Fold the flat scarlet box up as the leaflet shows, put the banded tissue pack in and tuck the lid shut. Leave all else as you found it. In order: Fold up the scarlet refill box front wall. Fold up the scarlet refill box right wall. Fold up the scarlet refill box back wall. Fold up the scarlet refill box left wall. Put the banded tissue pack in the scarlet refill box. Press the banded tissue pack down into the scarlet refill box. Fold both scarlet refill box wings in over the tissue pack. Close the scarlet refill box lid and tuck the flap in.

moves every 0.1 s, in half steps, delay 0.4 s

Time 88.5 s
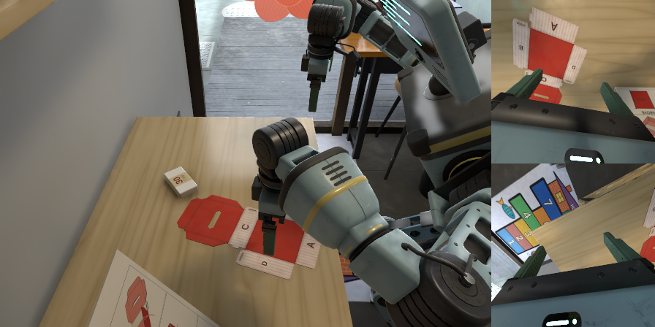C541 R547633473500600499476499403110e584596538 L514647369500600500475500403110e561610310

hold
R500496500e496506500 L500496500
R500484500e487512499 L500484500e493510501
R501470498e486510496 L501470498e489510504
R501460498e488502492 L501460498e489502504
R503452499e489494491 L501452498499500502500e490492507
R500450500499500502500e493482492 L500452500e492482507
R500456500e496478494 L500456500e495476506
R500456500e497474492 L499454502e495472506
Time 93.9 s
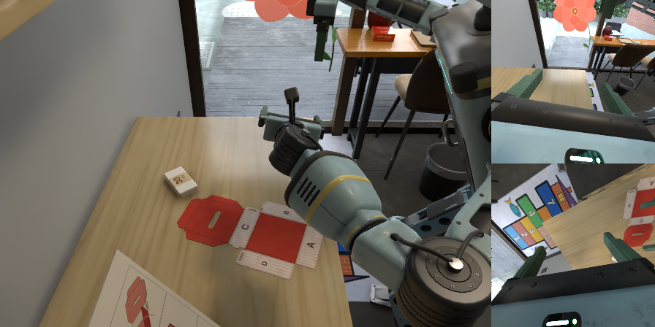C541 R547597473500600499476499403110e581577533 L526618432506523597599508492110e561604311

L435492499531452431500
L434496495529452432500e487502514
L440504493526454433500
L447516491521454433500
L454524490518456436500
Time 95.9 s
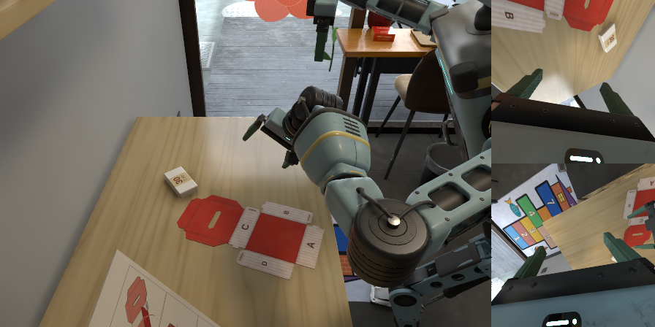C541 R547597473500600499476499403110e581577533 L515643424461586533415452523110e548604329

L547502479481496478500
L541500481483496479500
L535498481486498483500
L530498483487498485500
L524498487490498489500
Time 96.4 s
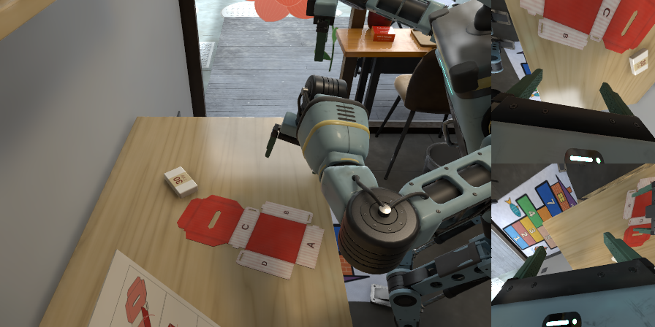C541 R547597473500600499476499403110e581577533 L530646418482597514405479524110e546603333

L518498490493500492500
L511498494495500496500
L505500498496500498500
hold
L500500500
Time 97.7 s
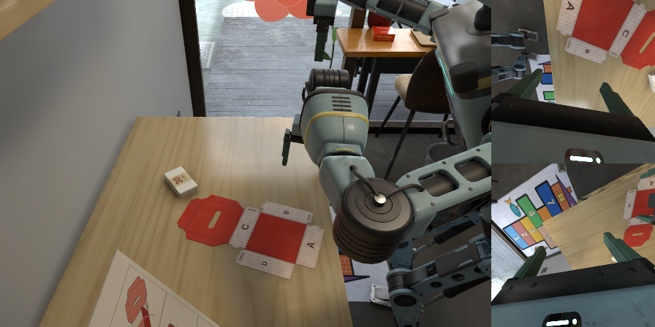C541 R547597473500600499476499403110e581577533 L538645413495600501403495524110e545602335

R517504466481502489500e501504503
R523506460478502486500e500508504
R526502457474502484500e500506504
R528500451471504481500e500510504
R531494446469506477500e500510504
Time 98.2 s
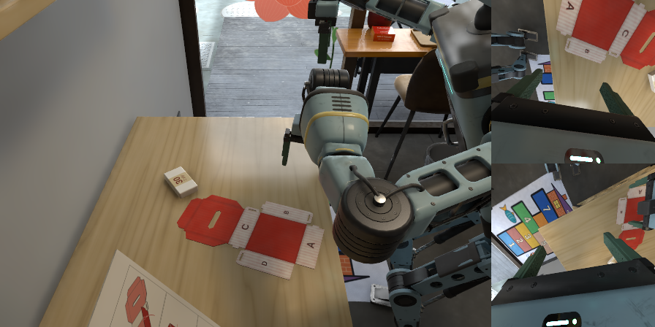C541 R549599468505599489476490403110e581579533 L538645413495600501403495524110e545603336

R535486441466508474500e500512504
R536480439464512468500e501514507
R536470439461514465500e504512511
R533460440461516460500e501516507
R529448441459518455500e504514511
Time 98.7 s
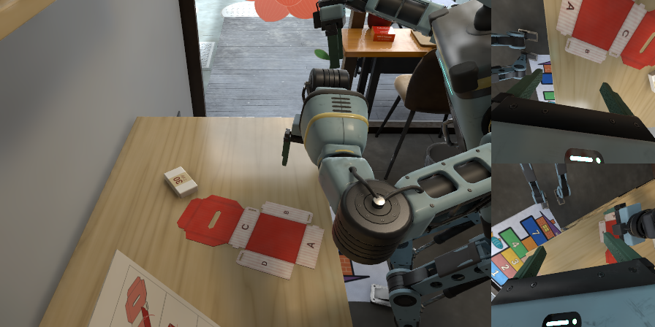C541 R556598455520591463469471410110e581581534 L538645413495600501403495524110e545603336

R524440443459522451500e504516511
R515432447460524447500e504518511
R503424455461526441500e503516508
R487422461462528434500e504520511
R470418469463530431500e504522511
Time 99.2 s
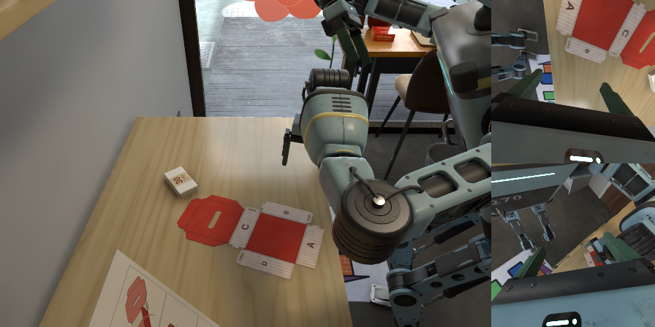C541 R565588438539560430443456430110e581584536 L538645413495600501403495524110e544603336

R455422478467532428500e503520508
R438428487469532422500e505516509
R420442497471532419500e505520509
R404460505473534413500e506526511
R391478512477534411500e505522509
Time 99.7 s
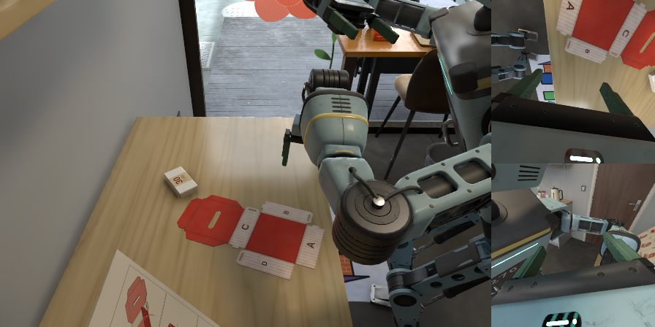C541 R561567428537507407409480463110e582589538 L538645413495600501403495524110e544603336

R386502519480534408500e508520512
R385526523484532405500e507518510
R388556524489530403500e504518506
R394578525493530405500e504514506
R405596532495532408500
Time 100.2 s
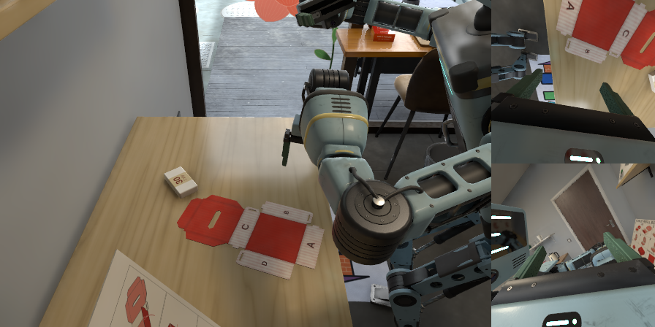C541 R540556429501470405410540486110e583592540 L538645413495600501403495524110e545603336

R416598545498534416500
R427598559501536426500e511512514
R439598567503534431500e511514514
R456602568504532432500e510514511
R474604567506530433500e510510511
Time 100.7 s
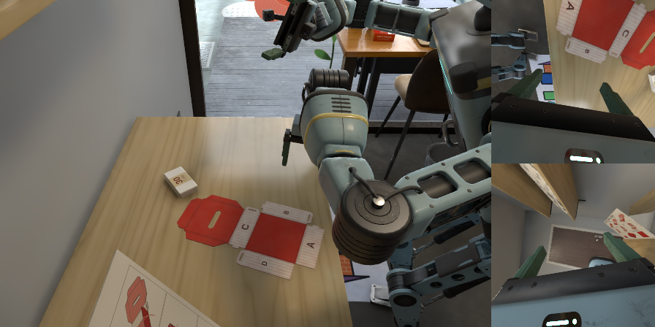C541 R510574437446485417478597496110e585597543 L538645413495600501403495524110e544603336

R490602566505530434500e510508511
R504602563506528437500e510510511
R517594560507524440500e510508511
R529590557508520442500e510508511
R538582552507518446500e510510511
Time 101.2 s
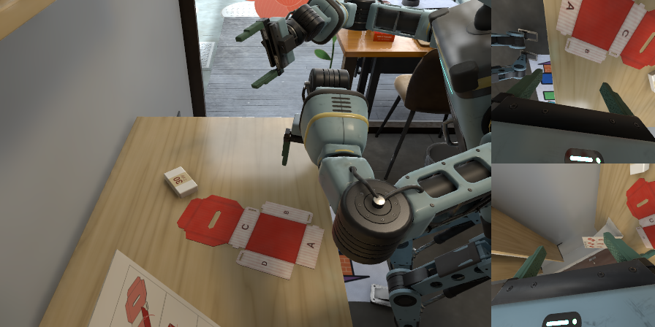C541 R499598453428523435534594495110e588599546 L538645413495600501403494524110e545603336

R544572548508516449500e509508509
R550562545509514451500e509506509
R552554541507512455500e507506508
R553550537508510458500e507508508
R551540534508508462500e506506505
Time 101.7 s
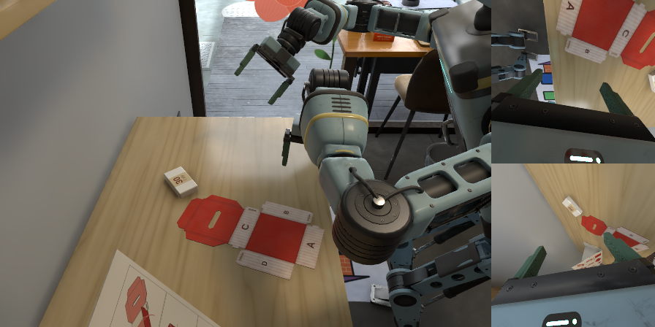C541 R506625470442567453580559485110e591603549 L538645413495600501403495524110e545603336

R550532529507506466500e506504505
R548526526505506469500e506504505
R542522523506504472500e505504504
R536514518506502476500e502506501
R530512516505502480500e502506501
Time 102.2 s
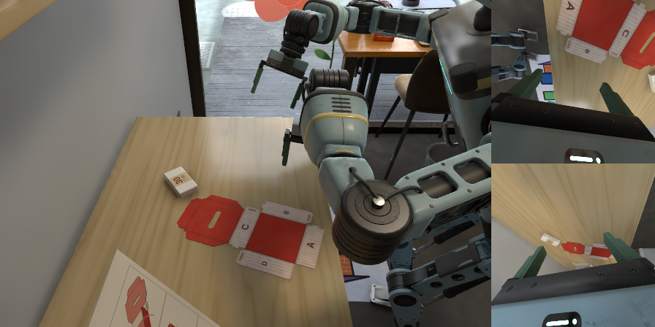C541 R520638480469587462595525479110e594604551 L538645413495600501403494524110e545603336

R525508513503502484500e505500504
R519508511503502488500
R512504508503500493500
hold
hold
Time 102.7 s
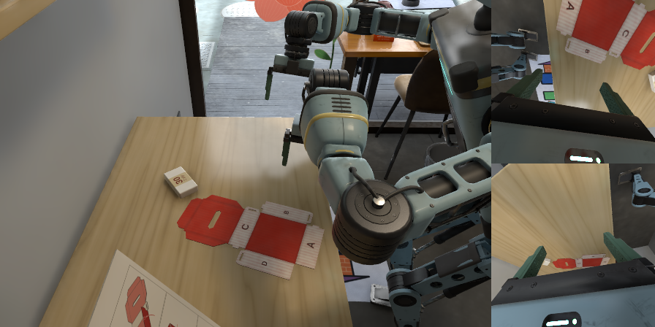C541 R531643485488593466597504477110e595606552 L538645413495600501403495524110e545603336

hold
B501500503
B504502513
B508505529
B513507544
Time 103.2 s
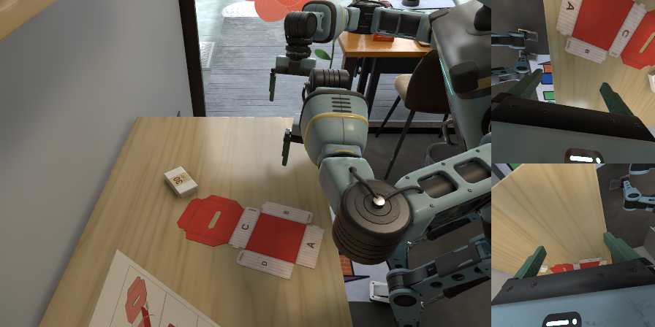C541 R533644487492594467597500477110e595605553 L538645413495600501403495524110e545603336

B517509557
B520511565
B521512570
R501500498 B520512571
L501500498 B519511569
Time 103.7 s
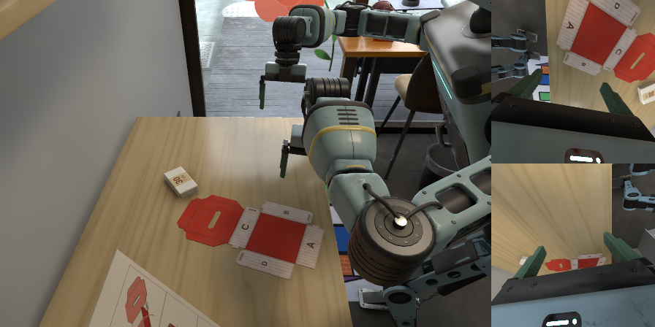C541 R521644470496594466599500489110e574605543 L535645398494600500401494512110e551603322

B518510562
B515508551
B511506538
B506503522
hold
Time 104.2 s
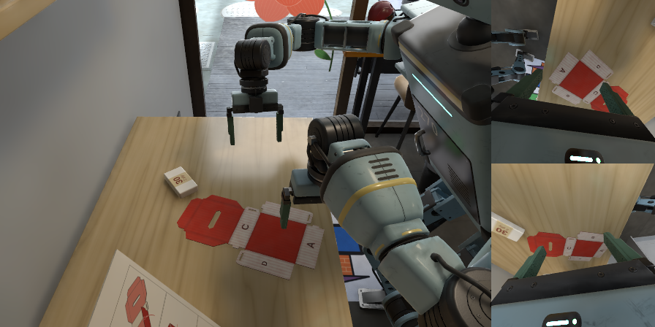C541 R503644431505594467599500514110e536605516 L534645365495600499401494486110e569603295

hold
hold
hold
hold
R511512481491512500464 L499514513500512500460
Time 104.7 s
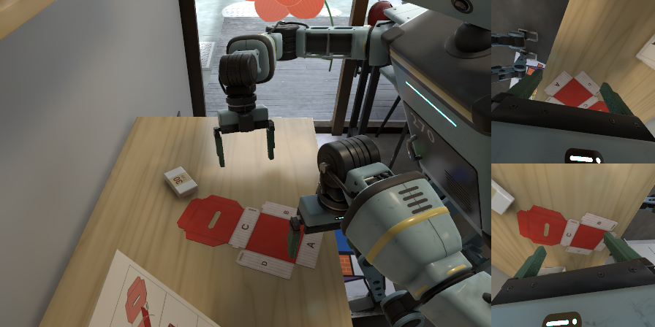C541 R499644420507594467598500521110e526605506 L536645356495600499402495479110e576603289

R524524461485524500500 L498530530500524500460
R536536444480530500500 L496546542500530500460
R541544433479530502500 L496554549500530500500
R545552430480530500500 L496560549500530500500
R544554432480528500500 L497562547500530500500
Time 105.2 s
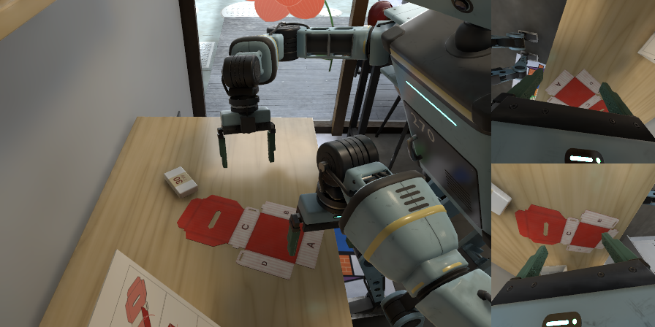C541 R501646416504592461599501513089e527608507 L536648358495600499401495487093e574604290

R542560436480528500500 L497566540500530500500
R537564442479530502500e513558477 L498568534500530500500
R526566457479530502500 L498566523500530500500
R516564470480528500500 L500560515500528500500
R507556485487518499500 L499546506500516500500
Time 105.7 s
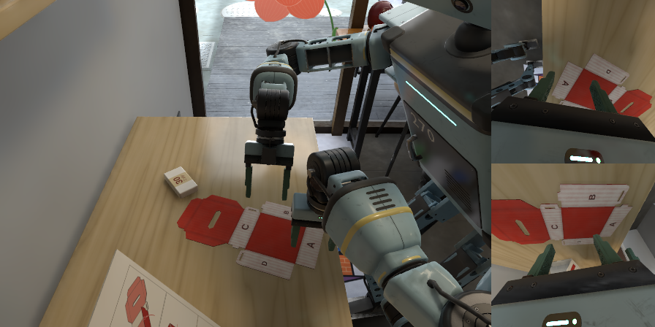C541 R511659399491585448599502488074e528618503 L535662370495600500401495513068e569611297

R502542496 L499530502
R500522500 L500516500
Le501500498
hold
hold
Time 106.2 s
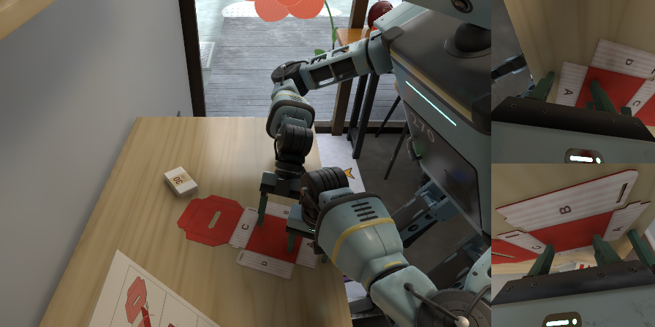C541 R516675390478577439594500466074e534635500 L535677374496600501406496533068e567619302

R500516500 L494510504
R500520500 L490504508
R500522500 L482504511
L478502510
L481500507
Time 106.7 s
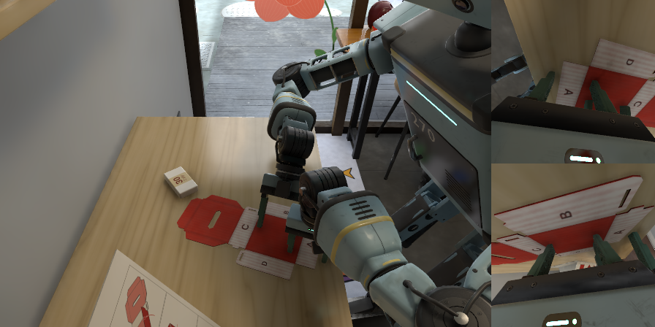C541 R516676390477576439594501466075e534635500 L535677374497600500406497534069e566618302

L488494503
L490490502
L488488501
L488488503503500503500
R500522500 L488486503
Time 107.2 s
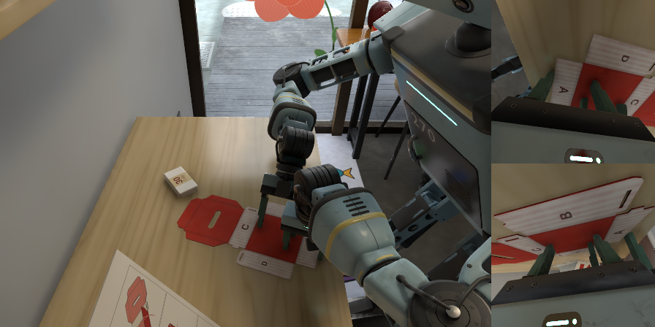C541 R516676390477576439594501466075e534635500 L532677376497600501406497534069e565618304

L487484505
L488484503
L500492500
L511502494
L514520493
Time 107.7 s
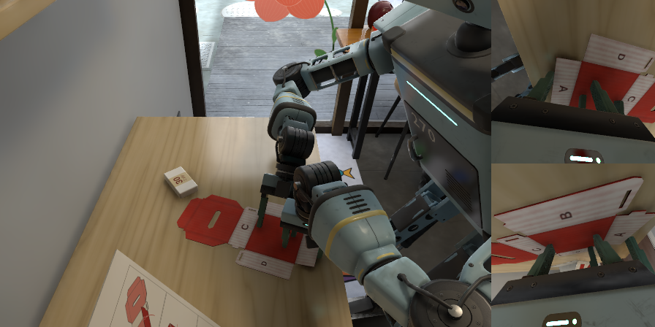C541 R516676390477576439594501466075e534635500 L532674376497600501406496534070e565617304

L506530496
L493522501
L483508503
L482500505
L486494502
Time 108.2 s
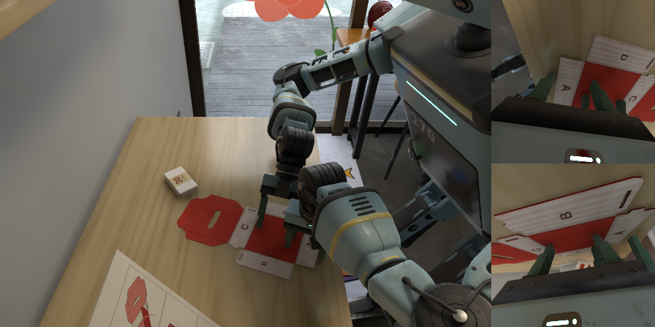C541 R516676390477575439594501466075e534635500 L534676376495600502406495534068e566619303

L490488502
L488486503
L485486504
L485484504
L482484505508498501500
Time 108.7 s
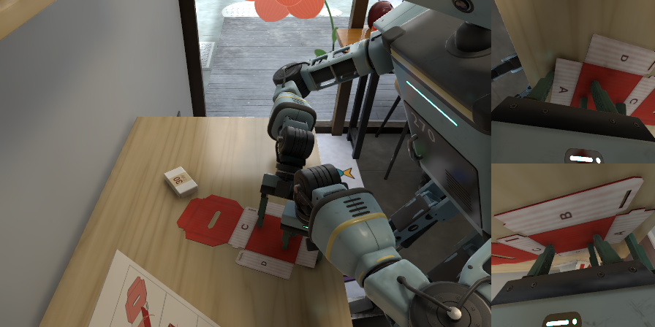C541 R516676390477575439594501466075e534635500 L532676376496600501406496534069e565618304

L478484505516498498500
L474486508521500496500
L473490507524500495460
L483500503525500494460
L499508497524500491460
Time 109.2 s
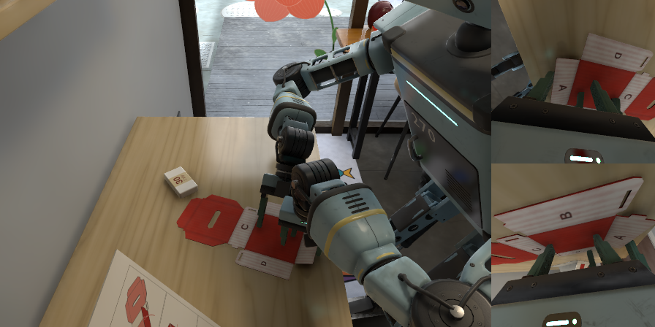C541 R515676390477575439594501466075e534635500 L531672377499600506406497534070e565617303

L509512495523500488460
L510508493521500488460
L504506495514500493500
hold
hold
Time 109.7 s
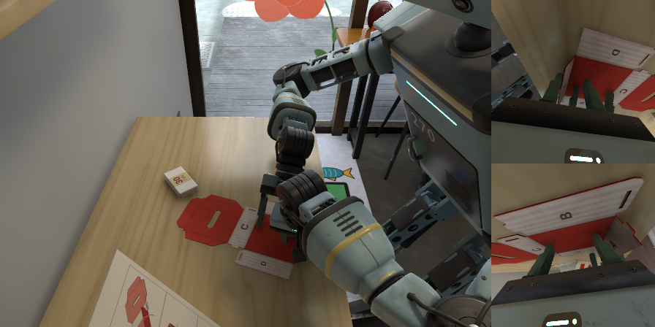C541 R515676390477575439594501466075e534635500 L529671377508596526406499534026e570620299

R505504509
R509486519503498497460 L499502502500498500500
R512470543503490497460 L501502512501490498500
R513460567501482498460 L501502527501482498500
R512472591501474498460e519444594 L502502540500474500500e487500514
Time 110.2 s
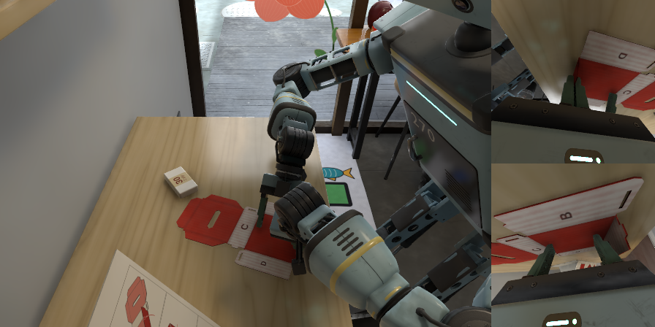C541 R516675391477576439594501466075e534635500 L530672377511594532406500534001e572622298

R506488604500470500463e532442600 L500502548500470500500
R496502610500468500500 L500502553501468498500
R490514610500466500500 L498502554501466498500
R482526597500466500500 L498502554500466500500
R477534580501468498500 L497502551500470500500
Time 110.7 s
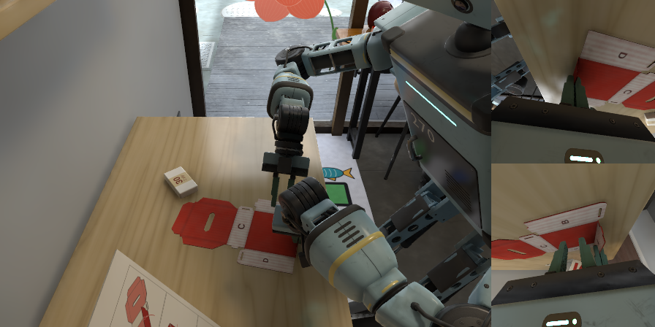C541 R519668410488577437598500482009e538624519 L530672384505594534401500517001e570622300

R473526556503472499500 L496502542501474498500
R472512533502478501500 L496502533501478498500
R483502514500486500500 L498502519500488500500
hold
L500502500
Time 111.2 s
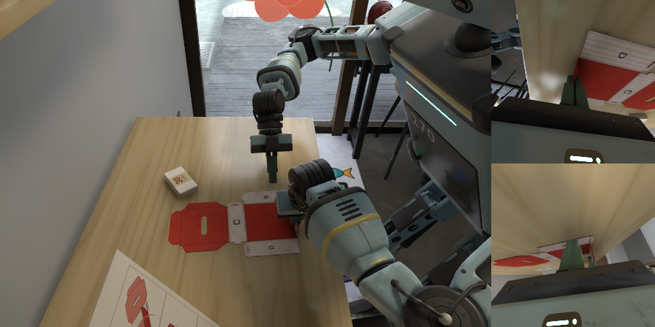C541 R516674432506577436600500509000e547618533 L530672397497594534400500490001e566625307

hold
L500502500502500501500
R500498500500498500500 L500500500508500501500
R502496501 L501498498514500502500
L502496496519500502500
R502498496 L500498496518500504500
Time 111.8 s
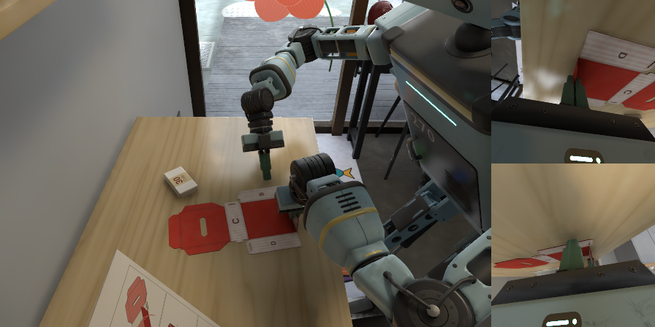C541 R513674435511577437599500517000e547618533 L529672400494594534402500483001e564626310

R504500482 L500500496512500503500
R506500468
R507496466 L500502500500500500500
R506488472 L499504502496500498500
R506482476 L498506504490500498500
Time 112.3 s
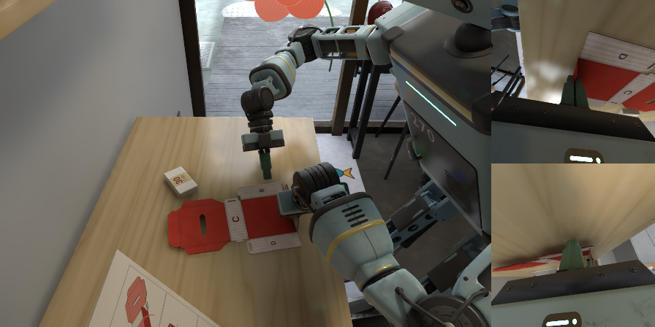C541 R513673434512577437598500518000e546618532 L530671399492589545402500482001e569629305

R506482476 L499508506486500496500
R504494477 L498508505484500497500
R503506479 L498506504486500498500
R504508482e491500487 L498504504
R505506480
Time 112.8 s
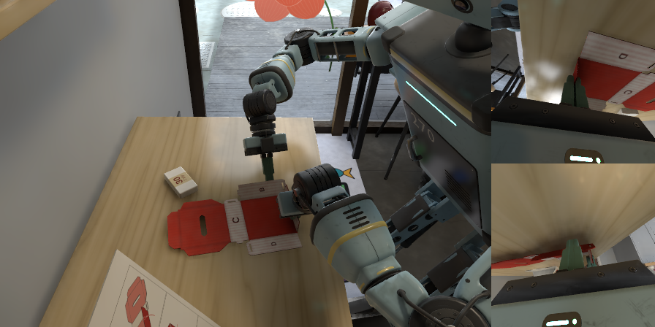C541 R515671427512577437598500518000e543619528 L530671399493591541402500482001e567627307

R504502482
R505502485
R503500488
hold
L500502504
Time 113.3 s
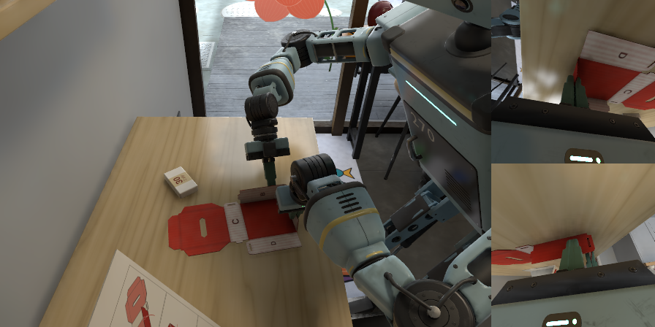C541 R516672421512577437598500518000e540620525 L529672400493594534402500482001e564626310

R500498496497498501500
R487494509494498499500
R466490526490498498500
R438492536488498497500
R416496530488498497500
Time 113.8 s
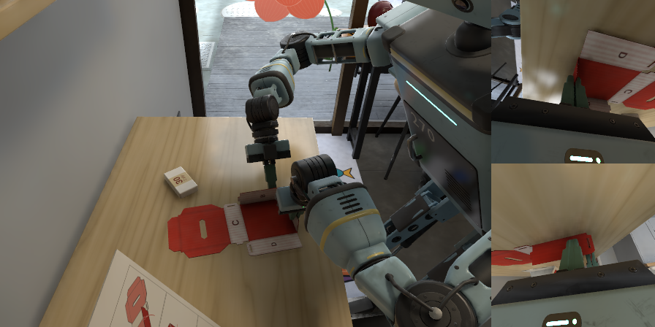C541 R516672421512577437598500518000e540620524 L529672399493594534402500481001e564626310

R405504507488498497500
R406510484488496497500e468520444
R423518465488498497500e465524432
R445520457490498498500e472522435
R470514469
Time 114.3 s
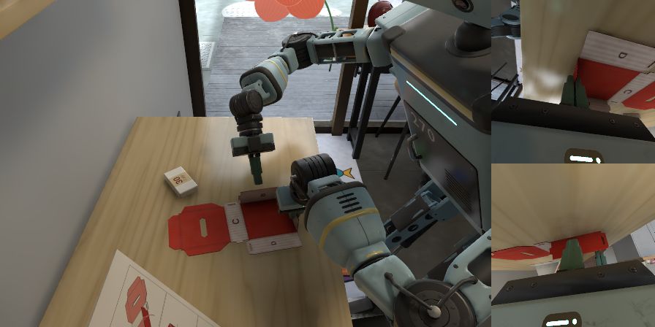C541 R501670427514571431598500520000e540622523 L529672400493594534402500482001e564626310

hold
R498500499499502502500
hold
hold
L501498498513500501500
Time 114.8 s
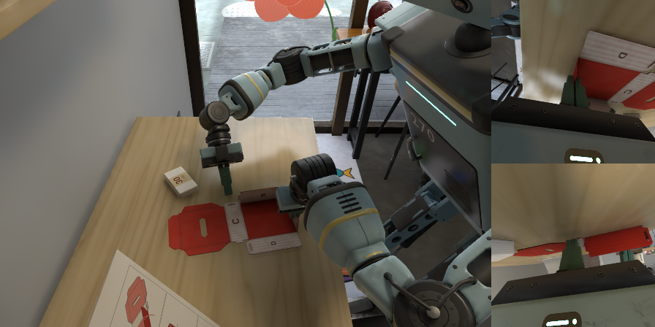C541 R486674420518564426597499522000e534626510 L529672400493594534402500482001e564626310

R497502501 L501494494526500505500
R498502499500498500500 L502492490532500506500
R498500495 L501494492530500507500
R503502479 L500498496520500505500
R508504462
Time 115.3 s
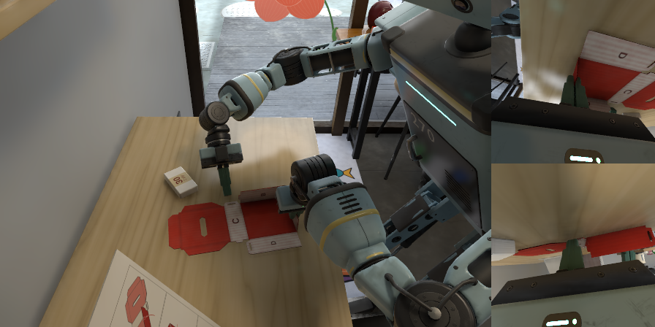C541 R486674420517564425598500522000e534626510 L529671400493592539402500482001e568628307

R509502456
R506498463
R502488477500496500500 L499504502495500498500
R500482491500492500500 L499506502488500497500
R501480498500484500500 L500508504484502497500e475484517
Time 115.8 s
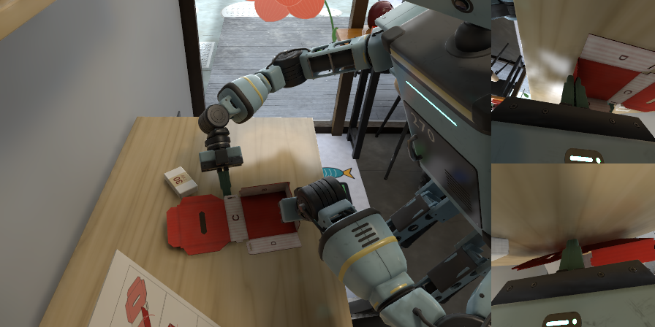C541 R487674414517564425597500523000e532628506 L530670399490583555402500482001e574631301

R504480500500474500500 L502510505483502494500
R509484500500464500500 L501508507482502492500
R514490498500456500500 L500510504480502491500
R520496496500448500500e477484428 L500510504482502492500
R524500495500448500500e479482425 L501510503484502493500
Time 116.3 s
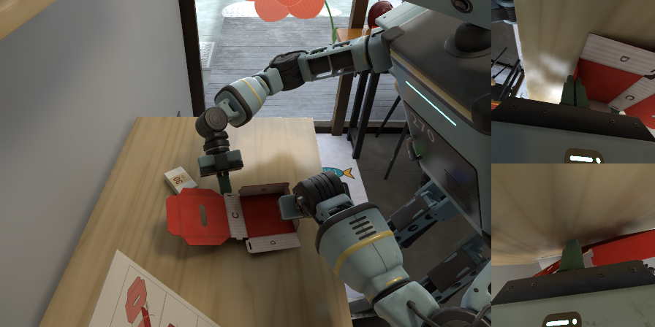C541 R487671411524564427595500531000e530626500 L529670399489587548402498482002e570629304

R526500496500466500500 L502508501490502493500
R528500497
R525500498
R520500496
hold
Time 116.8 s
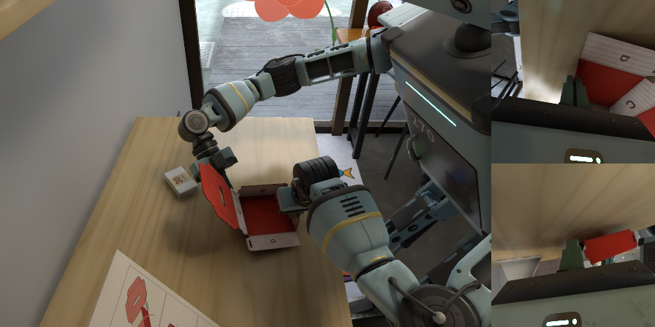C541 R491670411550565442575501566000e525623486 L530671400492593535402499482003e564626309

R510498498
R496492518497510497500
R483486547497522497530
R475480585499530497500
R479474605501532498500e531484611
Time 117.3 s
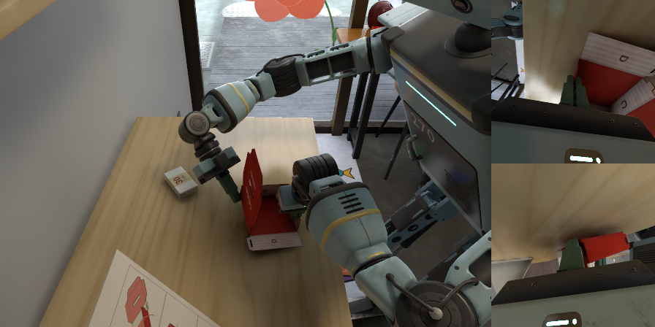C541 R493670411551566444574501567000e526624488 L530671400493594534402499483002e564626309

R515470588501528498500e543480618 L498504499
R552468559498526499500e555482617
R578470531498524499500
R593468509500526500500
R599472481500526500500
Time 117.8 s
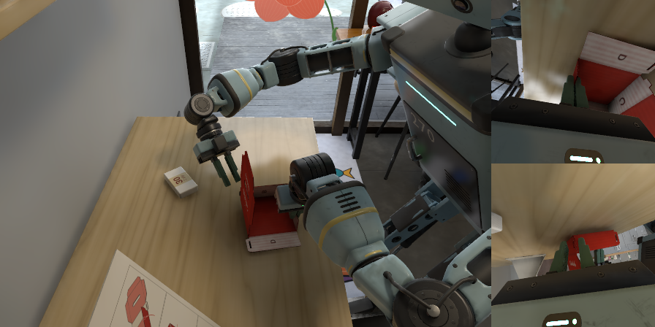C541 R490665429537565434587500549030e533621512 L529671400494594534401500483001e564625310

R597480451498528499500
R584500426499522497500e504498506
R564532412499512497500e478518470
R543556414
R529562432
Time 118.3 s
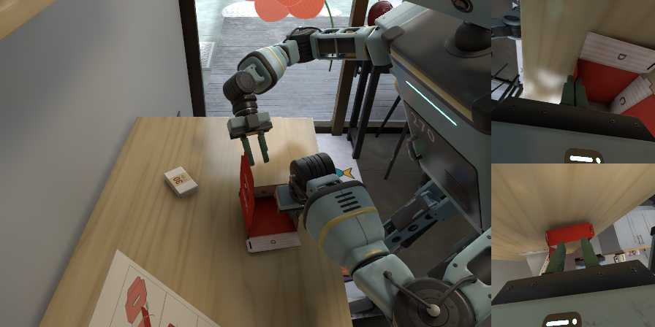C541 R512657431520565427596501527030e547617533 L529671400494594534402500483001e564625310

R515550452
R506526476
hold
hold
hold
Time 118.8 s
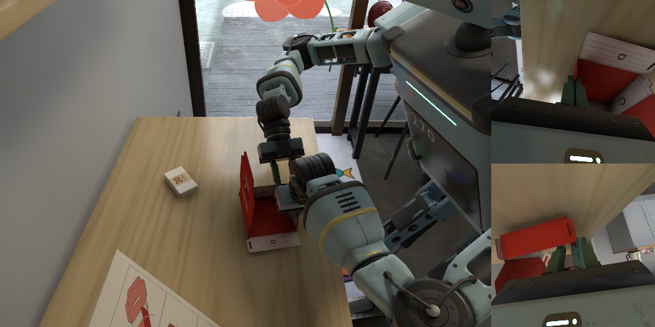C541 R525668411515564425598500519030e541625523 L529671400494594534402500483001e564626310

hold
R497500501
hold
hold
R499500502
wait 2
R498496495 L500504500500500500519
R496492489500502500470
R498494490
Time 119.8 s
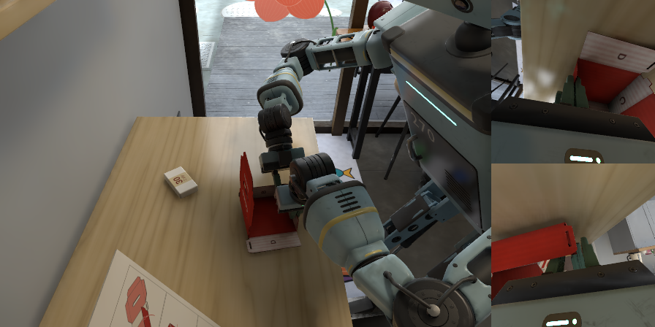C541 R526670409515565425598500519030e541625522 L529671400494594534402500483001e564625310

hold
hold
R500500500 L500498500
L500484496505500502500
L500468491510500502500
L501452483513500501500
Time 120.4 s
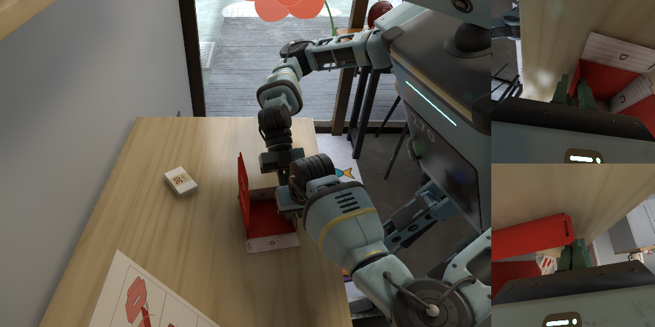C541 R525669408514565425598500518002e540625521 L529672400494594534402500483020e564626310

L500446476512500503500
L499448462512498503500
L497456453510500502480
L496470446511500500500
L494484440513500501500
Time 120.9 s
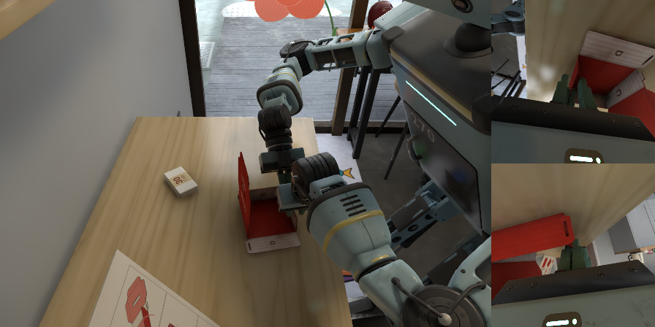C541 R525669408514565425598500518002e540625521 L529664397493591540402500482020e567623304

L493496438512500503500
L493506438512500503500
L491518441510500502500
R500500500497500501500 L490530449510500502500e544506471
R499498502492498499500 L487544466513500501500
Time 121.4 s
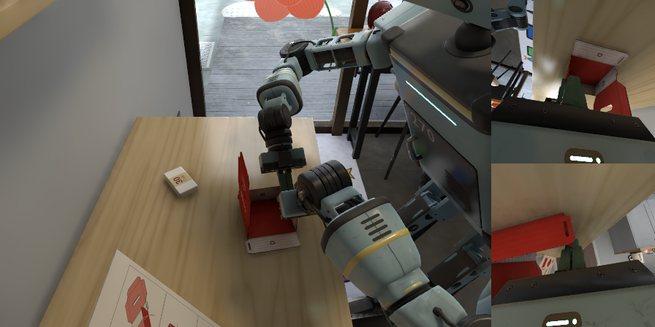C541 R525669408514565425598500518002e540625521 L528656384491586550402500482000e578621292

R500494504486498496500 L487556485513500501500
R498494505482500496500 L489562504510500502500
R498494505482502496500 L491558520510500502500
L490536531
R500500500496500500500 L490512537502498501500
